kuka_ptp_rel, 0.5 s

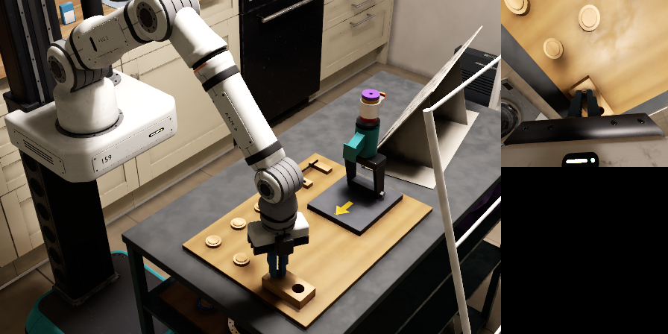R joints 1 53 86 -1 41 30, 674 -10 53, 0 -1 -100, 51 86 -1, 9. Torso joints 568. Base. Camera 1266 -724 969, -55 60 -58, 74 67 -2

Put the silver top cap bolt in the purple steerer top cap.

PTP_REL {A1 -0.18, A2 -3.32, A3 0.25, A4 0.02, A5 3.04, A6 -0.85}
GRIP(0.4)
